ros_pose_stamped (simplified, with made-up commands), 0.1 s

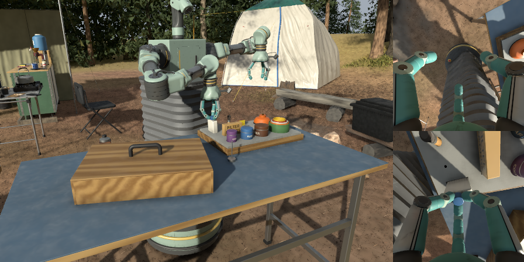R 364 -110 114, -2 10 -100, 42 -90 -10, 14, tips 0 -16 146, 14 7 146, -13 7 146. L 303 386 240, 0 0 -100, 96 -28 0, 85, tips 0 51 147, 44 -26 146, -44 -25 147. Base. Camera 1193 -1056 462, -67 68 -32, 72 70 -2
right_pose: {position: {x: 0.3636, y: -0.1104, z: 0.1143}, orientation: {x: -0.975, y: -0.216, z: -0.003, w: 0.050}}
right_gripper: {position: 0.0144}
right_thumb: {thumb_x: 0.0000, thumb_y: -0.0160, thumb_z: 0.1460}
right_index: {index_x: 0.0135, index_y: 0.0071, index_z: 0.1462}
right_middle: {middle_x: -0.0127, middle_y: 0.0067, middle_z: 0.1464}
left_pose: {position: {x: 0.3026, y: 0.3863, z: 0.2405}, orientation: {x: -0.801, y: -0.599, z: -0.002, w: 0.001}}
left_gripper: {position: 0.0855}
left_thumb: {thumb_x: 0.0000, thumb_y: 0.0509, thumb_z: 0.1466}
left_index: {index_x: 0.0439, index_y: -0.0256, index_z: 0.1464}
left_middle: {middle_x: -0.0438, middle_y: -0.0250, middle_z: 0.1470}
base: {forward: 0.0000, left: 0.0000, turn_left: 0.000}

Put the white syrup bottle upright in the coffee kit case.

right_pose: {position: {x: 0.3634, y: -0.1012, z: 0.1021}, orientation: {x: -0.976, y: -0.216, z: 0.005, w: 0.006}}
right_gripper: {position: 0.0004}
right_thumb: {thumb_x: 0.0000, thumb_y: 0.0000, thumb_z: 0.1373}
right_index: {index_x: -0.0046, index_y: -0.0047, index_z: 0.1343}
right_middle: {middle_x: 0.0055, middle_y: -0.0060, middle_z: 0.1344}
left_pose: {position: {x: 0.3027, y: 0.3869, z: 0.2402}, orientation: {x: -0.801, y: -0.599, z: -0.002, w: 0.002}}
left_gripper: {position: 0.0861}
left_thumb: {thumb_x: 0.0000, thumb_y: 0.0514, thumb_z: 0.1466}
left_index: {index_x: 0.0442, index_y: -0.0259, index_z: 0.1464}
left_middle: {middle_x: -0.0442, middle_y: -0.0251, middle_z: 0.1470}
base: {forward: 0.0001, left: 0.0000, turn_left: -0.001}
